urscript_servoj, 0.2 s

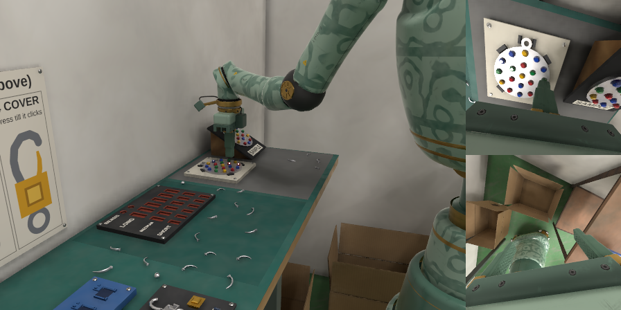R joints 32 -10 15 90 97 155 97, 479 -268 153, 0 0 -100, 0 -100 0, 110. L joints 29 11 17 67 41 -116 73, 472 410 42, 0 0 -100, 81 -58 0, 0. Torso joints 420. Base. Camera -585 639 392, 93 -21 -31, -22 -97 -1
servoj([0.5632, -0.1670, 0.2659, 1.5773, 1.6885, 2.7053, 1.6959]) # right
rq_move(0) # right
servoj([0.5075, 0.1947, 0.2921, 1.1666, 0.7122, -2.0160, 1.2736]) # left
rq_move(255) # left
set_torso([0.420])
set_base([0.000, 0.000, 0.0000])

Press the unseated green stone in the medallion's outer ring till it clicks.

rq_move(254) # left
set_base([0.000, 0.000, 0.0005])
